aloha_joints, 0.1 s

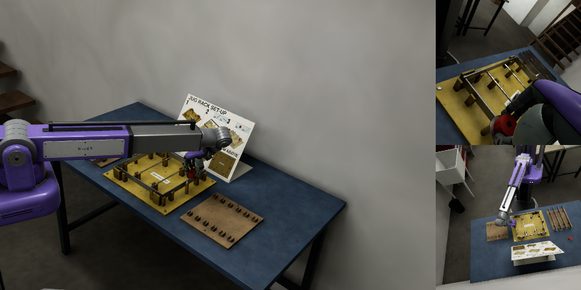R joints 8 85 237 27 -111 -131, 680 -16 120, 0 0 -100, -60 80 0, 24, tips 15 27 122, 22 67 123, 5 67 123, -12 60 120, -28 62 108. Torso joints 698. Base. Camera -5 -1280 1105, 46 73 -50, 87 -49 9
[0.135, 1.481, 0.237, 0.476, -1.929, -2.286, 0.26, 0.015, 0.027, 0.122, 0.022, 0.067, 0.123, 0.005, 0.067, 0.123, -0.012, 0.060, 0.120, -0.028, 0.062, 0.108, 0.698, 0.000, 0.000, 0.000]

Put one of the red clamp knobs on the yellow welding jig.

[0.097, 1.470, 0.239, 0.440, -1.960, -2.380, 0.10, 0.018, 0.044, 0.117, 0.021, 0.055, 0.120, 0.005, 0.062, 0.121, -0.012, 0.060, 0.120, -0.027, 0.062, 0.108, 0.698, 0.000, 0.000, 0.000]
